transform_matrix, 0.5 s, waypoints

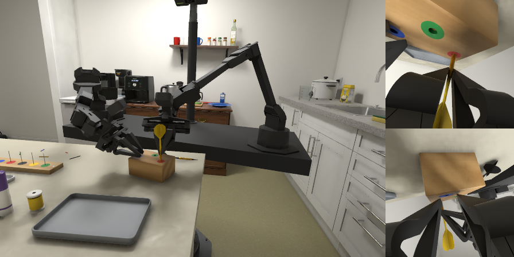R 460 59 69, -23 83 -50, -96 -27 0, 26. L 468 137 90, 80 17 -58, -20 98 1, 6. Camera 962 388 303, -92 -29 -26, -31 95 3
right matrix: 0.136 -0.964 -0.229 0.460 -0.483 -0.267 0.834 0.059 -0.865 -0.003 -0.502 0.069; gripper: 0.026
left matrix: -0.568 -0.197 0.799 0.468 -0.103 0.980 0.169 0.137 -0.817 0.013 -0.577 0.090; gripper: 0.006

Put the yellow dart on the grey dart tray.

right matrix: 0.136 -0.964 -0.230 0.460 -0.485 -0.267 0.833 0.059 -0.864 -0.002 -0.503 0.069; gripper: 0.027
left matrix: -0.583 -0.286 0.760 0.478 -0.273 0.950 0.149 0.132 -0.766 -0.121 -0.632 0.147; gripper: 0.000
